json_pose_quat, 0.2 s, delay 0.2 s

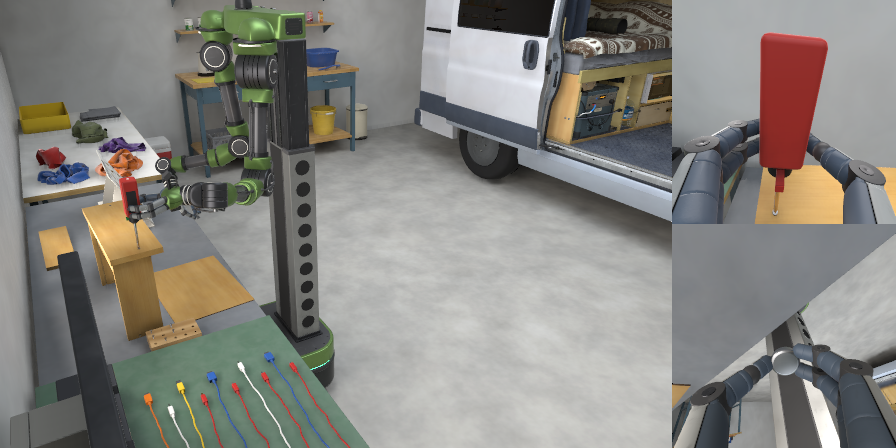R 248 -221 72, -51 26 -82, -60 -79 13, 20, tips 0 -19 144, 12 18 145, -12 18 145. L 569 450 428, 100 2 -7, 2 -100 -1, 35, tips 0 25 144, 12 -27 146, -12 -27 146. Base. Camera 731 1966 1045, -43 -79 -43, -88 48 -1
{"right": {"position": [0.248, -0.221, 0.072], "rotation": [0.035, -0.898, 0.324, 0.297], "gripper": 0.020, "thumb": [0.000, -0.019, 0.144], "index": [0.012, 0.018, 0.145], "middle": [-0.012, 0.018, 0.145]}, "left": {"position": [0.569, 0.450, 0.428], "rotation": [0.010, -0.732, -0.004, -0.681], "gripper": 0.035, "thumb": [0.000, 0.025, 0.144], "index": [0.012, -0.027, 0.146], "middle": [-0.012, -0.027, 0.146]}, "base": [0.000, 0.000, 0.000]}

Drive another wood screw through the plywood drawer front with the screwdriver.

{"right": {"position": [0.249, -0.221, 0.072], "rotation": [0.034, -0.897, 0.324, 0.297], "gripper": 0.005, "thumb": [0.000, 0.021, 0.119], "index": [0.012, -0.015, 0.128], "middle": [-0.012, -0.016, 0.127]}, "left": {"position": [0.570, 0.450, 0.415], "rotation": [0.002, -0.740, -0.002, -0.673], "gripper": 0.020, "thumb": [0.000, -0.017, 0.119], "index": [0.012, 0.009, 0.130], "middle": [-0.012, 0.009, 0.130]}}
